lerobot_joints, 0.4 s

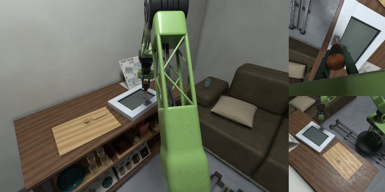R joints 17 35 97 0 48 -166, 834 -229 204, 0 0 -100, 51 86 0, 31. Torso joints 598. Camera 21 158 738, 75 -35 -56, -42 -91 0
{"j1.pos": 16.5, "j2.pos": 34.9, "j3.pos": 96.9, "j4.pos": 0.0, "j5.pos": 48.1, "j6.pos": -165.9, "grip.pos": 30, "t1.pos": 597.6}

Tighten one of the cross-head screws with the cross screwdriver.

{"j1.pos": 16.6, "j2.pos": 35.0, "j3.pos": 97.1, "j4.pos": -0.1, "j5.pos": 47.8, "j6.pos": -144.3, "grip.pos": 1, "t1.pos": 597.5}
